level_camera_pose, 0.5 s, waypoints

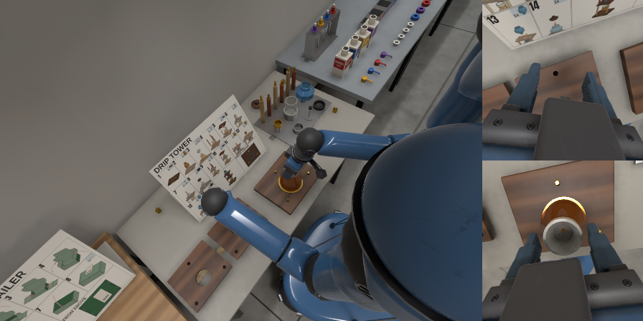R 81 856 444, -16 98 13, 63 0 78, 66. L -177 857 321, -12 94 32, 94 0 35, 61. Base. Camera 988, -11 86 49, 99 12 0
R520714361484598513563500578066 L456714330488594532594500535061 B500500500

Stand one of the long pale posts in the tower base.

R517699372484598512563500578066
